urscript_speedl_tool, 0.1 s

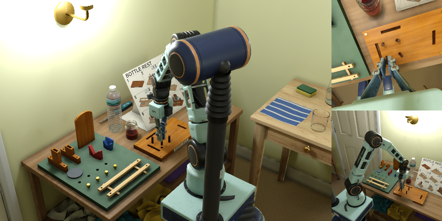R -21 1101 1534, 0 100 0, 62 0 78, 9. Base. Camera 1964, 0 53 85, 100 0 0

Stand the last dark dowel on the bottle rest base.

speedl(in_tool([-0.001, 0.001, 0.041, 0.00, 0.00, 0.00]), a=5)
rq_move(255)
set_base([0.000, 0.000, 0.00])
